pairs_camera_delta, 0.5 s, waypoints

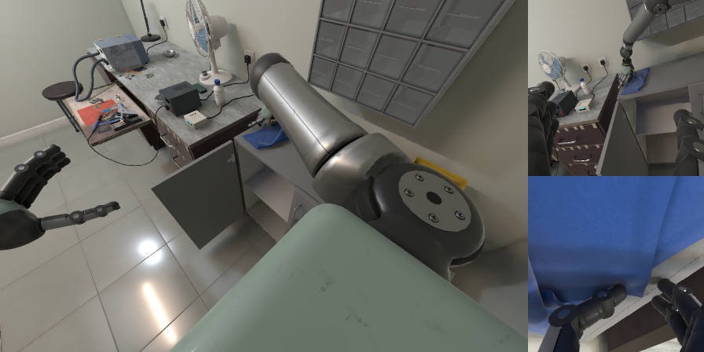R 34 -256 952, -1 32 95, -99 -11 2, 34, tips 0 2 138, 23 104 128, 0 54 146, -23 49 147. L -365 13 380, 55 -59 59, 73 68 0, 126, tips 0 76 145, 23 -74 147, 0 -74 147, -23 -74 147. Camera 1392, 0 -63 -78

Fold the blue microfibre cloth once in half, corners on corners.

R: position x=-1 y=+3 z=+2 rotation rx=-0.2 ry=+0.1 rz=-0.1 grip=-12 thumb thumb_x=+0 thumb_y=-2 thumb_z=+1 index index_x=+0 index_y=+1 index_z=-1 middle middle_x=+0 middle_y=-14 middle_z=+1 ring ring_x=+0 ring_y=+0 ring_z=+0 | L: position x=+0 y=+0 z=+0
